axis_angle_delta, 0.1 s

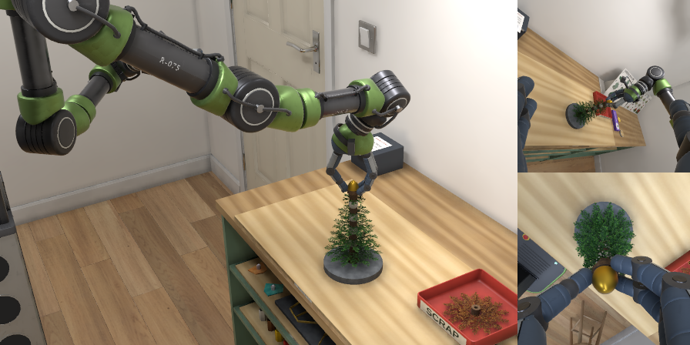R 649 -108 229, 0 0 -100, 81 -59 1, 17, tips 0 -18 144, 12 15 146, -12 16 146. L 447 288 427, 81 -54 -22, -19 -60 77, 126, tips 0 75 145, 12 -74 147, -12 -74 147. Base. Camera -57 -1266 1005, 34 81 -48, 91 -41 -6

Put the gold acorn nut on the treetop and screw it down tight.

right position: -0.1 0.0 -0.6; rotation: 0.00 0.01 -1.00 8.1; gripper: 0.1; thumb: 0.0 1.7 -0.7; index: 0.0 -1.3 -0.5; middle: 0.0 -1.6 -0.6
left position: 0.1 0.0 0.0
base: 0.0 0.0 0.0
